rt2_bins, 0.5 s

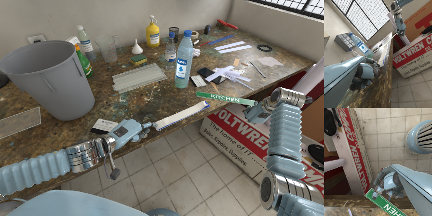R 675 -276 914, 98 5 -21, -21 -2 -98, 28, tips 16 66 127, 26 111 128, 6 111 127, -9 63 71, -20 61 63. L 359 193 914, 16 -5 -99, -93 33 -16, 0, tips 34 -119 86, 31 -167 127, 6 -62 69, -10 -58 63, -22 -58 57. Head 17 49. Camera 101 23 1435, 63 19 -75, 29 -96 0

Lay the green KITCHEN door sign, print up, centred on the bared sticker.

0 144 129 128 129 127 127 188 128 128 128 128 128 128 128 128 128 128 128 128 128 128 128 128 128 128 128 128 128 254 128 128 128 128 128 128 128 128 128 128 128 128 128 128 128 128 128
